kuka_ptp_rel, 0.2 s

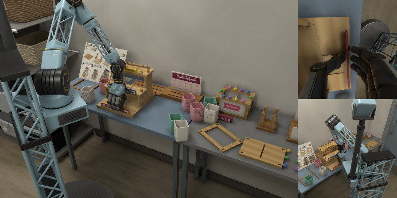R joints -58 49 -43 134 70 34 113, 451 143 54, -11 -4 -99, -91 -40 11, 13, tips 0 -17 174, 30 17 177, 0 19 177, -30 22 178. Torso joints 598. Base. Camera -137 -1249 1020, 43 74 -52, 85 -52 -3

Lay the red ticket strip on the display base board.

GRIP(20.7)
SET_thumb({thumb_x 0.0, thumb_y -0.2, thumb_z 1.4})
SET_middle({middle_x 0.0, middle_y -1.0, middle_z 1.0})
SET_ring({ring_x 0.0, ring_y -0.9, ring_z 0.9})
